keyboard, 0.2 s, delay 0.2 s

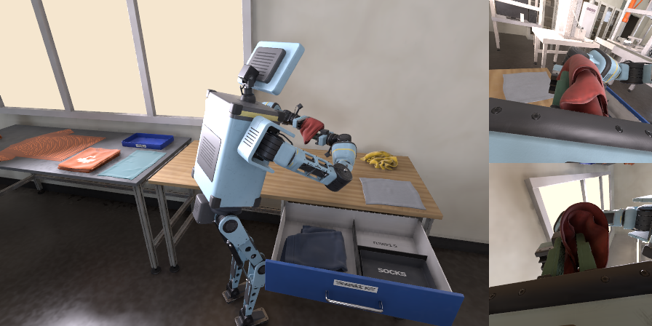R 344 555 1477, -72 3 69, -69 1 -72, 19. L 382 507 1475, 71 5 -70, -70 -1 -71, 6. Base. Camera 1031, -1 44 90, 100 3 0

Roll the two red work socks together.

R> x9 L> x1
